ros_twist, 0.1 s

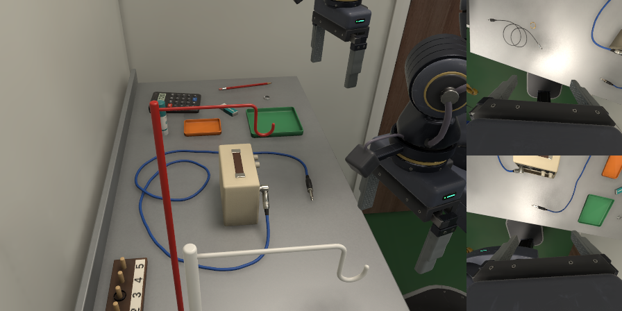R 338 -291 282, 0 0 -100, 0 -100 0, 110. L 442 43 210, 0 0 -100, 0 -100 0, 110. Base. Camera 781 329 623, -29 -75 -60, -93 36 0

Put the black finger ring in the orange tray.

right_twist: {linear: {x: 0.000, y: 0.000, z: 0.000}, angular: {x: 0.00, y: 0.00, z: 0.00}}
right_gripper: {position: 0.110}
left_twist: {linear: {x: 0.000, y: 0.000, z: 0.000}, angular: {x: 0.00, y: 0.00, z: 0.00}}
left_gripper: {position: 0.110}
cmd_vel: {linear: {x: 0.158, y: 0.052}, angular: {z: 0.51}}
